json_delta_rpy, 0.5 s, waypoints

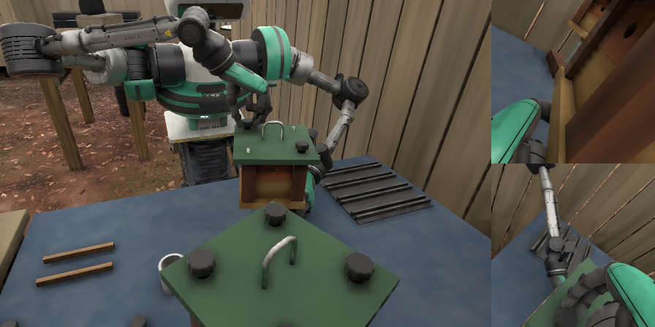R 412 20 257, 0 0 -100, 1 100 0, 18, tips 14 30 125, 24 64 125, 6 62 125, -10 40 61, -21 39 55. L 475 64 58, 1 -95 -30, -100 -1 0, 78, tips 15 1 125, 24 -92 126, 6 -92 126, -10 -43 56, -22 -42 51. Base. Camera 994 -168 513, -82 26 -51, 30 95 0

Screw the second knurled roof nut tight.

{"right": {"position": {"x": -1.2, "y": 0.3, "z": -0.2}, "rotation": {"roll": 0.3, "pitch": 0.3, "yaw": -59.1}, "grip": 0.04, "thumb": {"thumb_x": 4.0, "thumb_y": 18.0, "thumb_z": -6.0}, "index": {"index_x": -1.9, "index_y": -9.8, "index_z": -2.9}, "middle": {"middle_x": -0.2, "middle_y": -6.0, "middle_z": -2.3}, "ring": {"ring_x": 0.1, "ring_y": 1.3, "ring_z": -3.6}, "little": {"little_x": -0.1, "little_y": 0.9, "little_z": -2.3}}, "left": {"position": {"x": -0.2, "y": -0.1, "z": -0.3}, "rotation": {"roll": 0.0, "pitch": 0.0, "yaw": 0.1}, "grip": 0.66, "thumb": {"thumb_x": 2.2, "thumb_y": -36.9, "thumb_z": -2.0}, "index": {"index_x": -1.1, "index_y": 19.8, "index_z": -0.2}, "middle": {"middle_x": 0.3, "middle_y": 18.7, "middle_z": -2.4}, "ring": {"ring_x": -0.2, "ring_y": 0.2, "ring_z": 0.1}, "little": {"little_x": 0.6, "little_y": 0.4, "little_z": 0.4}}}
